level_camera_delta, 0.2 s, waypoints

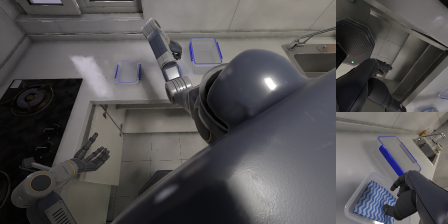R 28 561 664, 0 100 0, 91 0 42, 23, tips 15 21 124, 15 73 125, 7 44 74, -10 40 66, -21 39 60. L -281 566 174, 39 24 89, 9 -97 22, 96, tips 15 9 124, 21 -103 125, 4 -102 125, -12 -103 122, -28 -100 105. Camera 1453, 0 87 49, 100 0 0

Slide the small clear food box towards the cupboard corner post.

R500500500500500500512t499486501i500516500m499505513r499500506l500500501 Lt500500500i500500500r500500500l500498500
